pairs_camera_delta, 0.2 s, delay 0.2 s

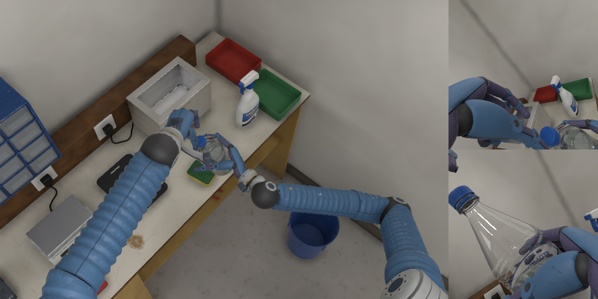R -74 20 1386, -97 -8 21, 12 -97 21, 79, tips 13 -2 146, 22 96 142, 5 88 143, -11 93 138. L -78 -37 1205, 20 24 95, -8 97 -23, 27, tips 16 -11 144, 15 -71 143, 6 -35 78, -9 -32 70. Camera 2272, 1 -51 -86

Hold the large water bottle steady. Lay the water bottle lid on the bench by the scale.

R: position x=+0 y=-1 z=+0 rotation rx=+0.5 ry=+0.7 rz=-0.4 grip=-14 thumb thumb_x=+1 thumb_y=+23 thumb_z=+3 index index_x=+1 index_y=-17 index_z=+2 middle middle_x=+0 middle_y=-10 middle_z=-2 ring ring_x=+0 ring_y=-6 ring_z=-1 | L: position x=+9 y=+9 z=+36 grip=-1 thumb thumb_x=-1 thumb_y=+0 thumb_z=+0 index index_x=+0 index_y=+1 index_z=+0 middle middle_x=+0 middle_y=+0 middle_z=+1 ring ring_x=+0 ring_y=+0 ring_z=+0
